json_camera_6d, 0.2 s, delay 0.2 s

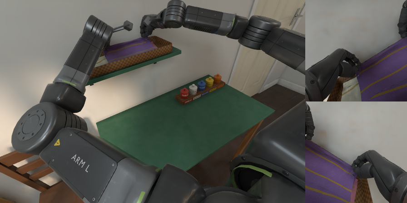R -36 -329 684, -28 36 89, -49 -85 19, 0, tips 19 50 121, 25 58 126, 6 49 122, -10 43 56, -22 42 51. L -210 -251 625, -9 28 96, 42 88 -22, 0, tips 19 -48 121, 25 -58 126, 5 -49 123, -10 -43 56, -22 -42 51. Base. Camera 1416, -10 -75 -66
{"right": {"position": [-0.036, -0.329, 0.684], "rotation": [-0.827, 0.385, -0.411, -0.490, -0.850, 0.191], "gripper": 0.000, "thumb": [0.019, 0.050, 0.121], "index": [0.025, 0.058, 0.126], "middle": [0.006, 0.049, 0.122], "ring": [-0.010, 0.043, 0.056], "little": [-0.022, 0.042, 0.051]}, "left": {"position": [-0.210, -0.251, 0.625], "rotation": [0.905, -0.377, 0.195, 0.415, 0.882, -0.223], "gripper": 0.000, "thumb": [0.019, -0.048, 0.121], "index": [0.025, -0.058, 0.126], "middle": [0.005, -0.049, 0.123], "ring": [-0.010, -0.043, 0.056], "little": [-0.022, -0.042, 0.051]}, "base": [0.000, 0.000, 0.000]}

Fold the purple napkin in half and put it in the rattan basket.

{"right": {"position": [-0.044, -0.332, 0.702], "rotation": [-0.826, 0.388, -0.409, -0.488, -0.856, 0.172], "gripper": 0.000, "thumb": [0.019, 0.068, 0.111], "index": [0.021, 0.041, 0.119], "middle": [0.006, 0.041, 0.117], "ring": [-0.010, 0.042, 0.056], "little": [-0.021, 0.042, 0.051]}, "left": {"position": [-0.218, -0.256, 0.643], "rotation": [0.906, -0.377, 0.193, 0.412, 0.889, -0.199], "gripper": 0.000, "thumb": [0.019, -0.068, 0.110], "index": [0.021, -0.040, 0.118], "middle": [0.005, -0.042, 0.118], "ring": [-0.010, -0.042, 0.056], "little": [-0.021, -0.041, 0.052]}, "base": [0.000, 0.000, 0.000]}
